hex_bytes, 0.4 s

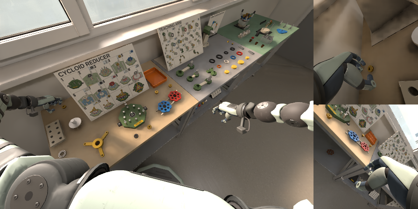R 306 516 272, 0 100 1, -54 -1 84, 26, tips 13 12 105, 12 66 105, 5 36 62, -9 34 56. L -590 595 374, 0 100 0, -37 0 -93, 20, tips 13 -17 91, 14 -62 91, 5 -37 62, -8 -34 55. Base. Head 12 56. Camera 638, 0 83 55, 100 0 0

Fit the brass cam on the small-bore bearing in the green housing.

7FD803802800800800ABD80080080080080080080080080080080080076D6D89327FD7FB7CABF0800800800800800800800800800800800800800800800800800
